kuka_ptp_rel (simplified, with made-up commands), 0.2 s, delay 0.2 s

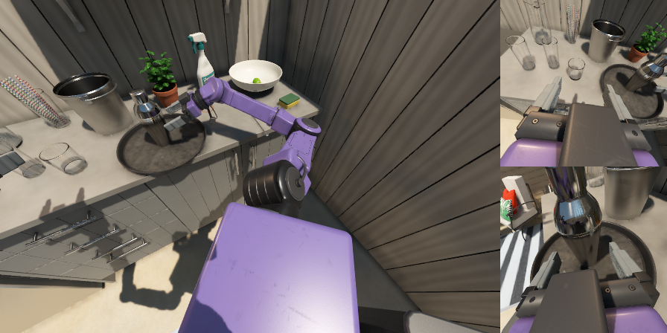R joints 136 114 56 103 105 60 114, 502 -496 112, 80 46 -39, 50 -86 0, 94. L joints 116 18 78 87 68 35 -147, 622 -119 241, 63 -65 -42, -72 -70 0, 80. Torso joints 702. Camera 70 -72 500, 16 -58 -80, -96 -27 0

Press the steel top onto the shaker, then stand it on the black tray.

R: PTP_REL {A1 -0.75, A2 1.50, A3 3.27, A4 -0.28, A5 -0.85, A6 3.89, A7 -1.48}
L: PTP_REL {A1 -0.03, A2 -0.06, A3 0.00, A4 -0.09, A5 0.05, A6 -0.01, A7 -0.06}
